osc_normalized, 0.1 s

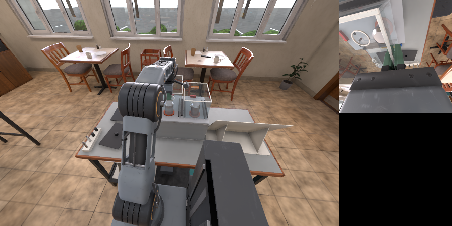R 29 -501 1106, 1 -1 -100, -3 100 -1, 3. Base. Head -83 43. Camera -50 84 1529, 9 -73 -68, -99 -12 0

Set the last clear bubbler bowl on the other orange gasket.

[-0.002, 0.001, -0.067, 0.000, 0.000, 0.000, 1.00, 0.000, 0.000, 0.000, 0.000, 0.000]
